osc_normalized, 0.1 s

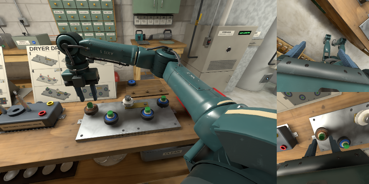R 510 -102 108, -1 0 -100, -48 -88 0, 40. L 310 271 302, 0 1 -100, 0 -100 -1, 110. Base. Head -37 34. Camera 100 -53 383, 66 -49 -56, -60 -80 0

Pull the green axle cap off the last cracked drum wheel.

[0.001, 0.007, -0.006, 0.000, 0.000, 0.000, 0.27, 0.000, 0.000, 0.000, 0.000, 0.000, 0.000, -1.00, 0.000, 0.000, 0.000, 0.000, 0.000]
